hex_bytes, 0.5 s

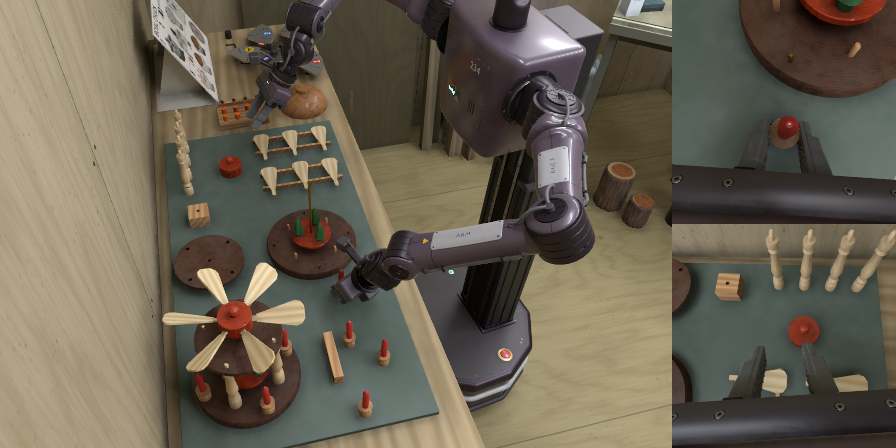R -213 931 1262, -57 79 -22, -36 0 93, 36. L 10 1096 844, -39 82 42, 73 0 68, 26. Base. Camera 1127, 0 72 69, 100 0 0

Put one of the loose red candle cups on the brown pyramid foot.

800800800800800800ABC9FC7D172079C803888FFC800800800
